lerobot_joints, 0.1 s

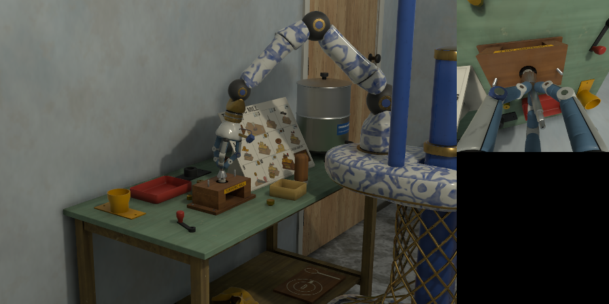R joints -33 38 14 98 -13 32 -2, 449 378 136, 14 17 -97, 56 80 23, 6, tips 0 -11 146, 9 6 146, -10 6 147. Torso joints 528. Base. Camera -836 2074 750, 58 -77 -26, -80 -60 0
{"j1.pos": -33.1, "j2.pos": 37.8, "j3.pos": 13.8, "j4.pos": 98.2, "j5.pos": -12.7, "j6.pos": 32.4, "j7.pos": -1.6, "grip.pos": 4, "thumb_x.pos": 0.0, "thumb_y.pos": -10.9, "thumb_z.pos": 146.1, "index_x.pos": 8.8, "index_y.pos": 5.7, "index_z.pos": 146.1, "middle_x.pos": -10.5, "middle_y.pos": 5.8, "middle_z.pos": 146.6, "t1.pos": 527.7, "forward.pos": 0.0, "left.pos": 0.0, "turn_left.pos": 0.0}

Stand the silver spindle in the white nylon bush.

{"j1.pos": -33.4, "j2.pos": 38.6, "j3.pos": 13.4, "j4.pos": 98.4, "j5.pos": -12.9, "j6.pos": 31.2, "j7.pos": -1.4, "grip.pos": 2, "thumb_x.pos": -1.0, "thumb_y.pos": 4.0, "thumb_z.pos": 137.4, "index_x.pos": -10.0, "index_y.pos": -3.7, "index_z.pos": 134.0, "middle_x.pos": 10.7, "middle_y.pos": -7.1, "middle_z.pos": 132.6, "t1.pos": 527.8, "forward.pos": 0.1, "left.pos": 0.1, "turn_left.pos": 0.0}
